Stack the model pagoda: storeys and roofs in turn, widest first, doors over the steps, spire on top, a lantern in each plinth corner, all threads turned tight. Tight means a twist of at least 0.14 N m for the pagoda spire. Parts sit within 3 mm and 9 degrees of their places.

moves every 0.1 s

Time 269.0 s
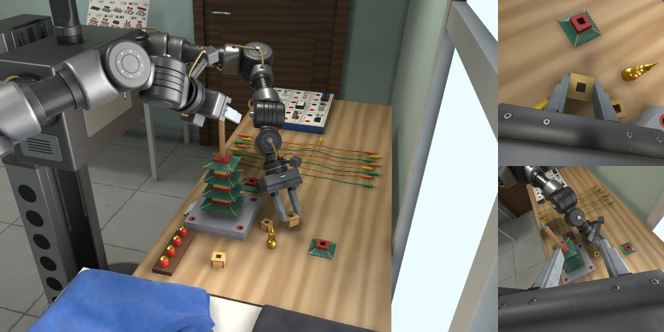C531 R488595465543558569585500447057e405566381 L530684491530578445413500451035e506606587

L500508500
hold
L500500500
hold
hold
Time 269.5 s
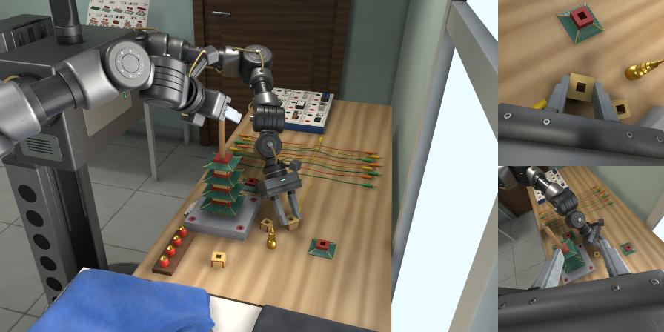C531 R488595465543558569585500447057e405566381 L530687491531578445413500451035e506607587

hold
L500500500500500500517
hold
hold
hold
R501502501500500500495 L499498501
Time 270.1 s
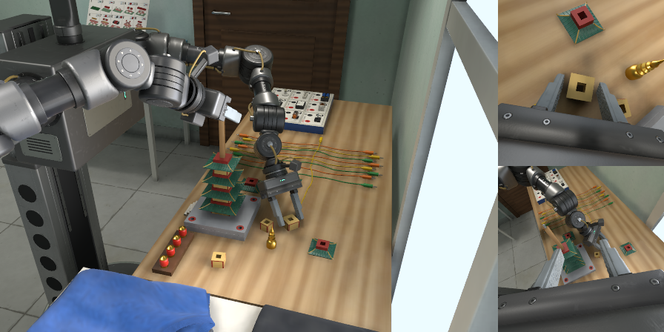C531 R488595465543558569585500447057e405566381 L531687491531578445413500451052e506608587

R507512504 L497488505
R514525509499501501500 L494475510
R521537514498503502500 L491465518500502500500
R526544517497504502500 L489462527500506500500
R528548518497505502500 L488466536500511500500e497472543
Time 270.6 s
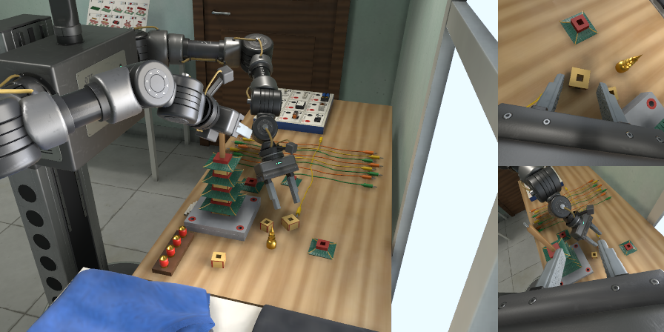C531 R495609470544560567583501444052e415569384 L527675498529577444411500454052e506599596

R527549518496505502500 L487473542500516500500
R526549518496507502500e535514519 L486479546500518500500
R527549517496508502500e535514521 L486480546500519500500
R527549517496509503500e535516523 L485480546500520501500
R526549517496510503500e535519525 L485480546501520501500
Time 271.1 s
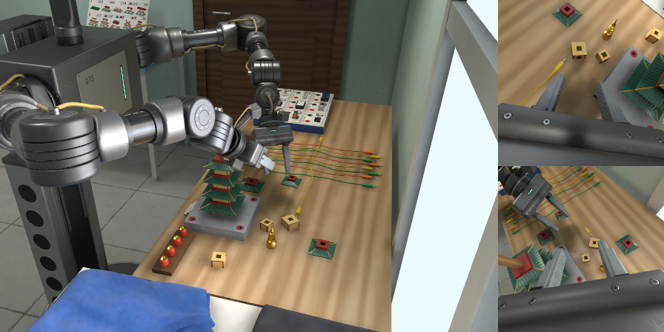C531 R509634479548566557576500435052e433577394 L520663520512577438402500482052e501590621

R526550517496511503500e535521528 L486480545501519501500
R526549517496512503500e533521530 L487482542500517500500
R526550518496513504500 L489486535500514500500
R525548517496513504500 L492490525500510501500
R525549517496513505500 L496495513500506501500
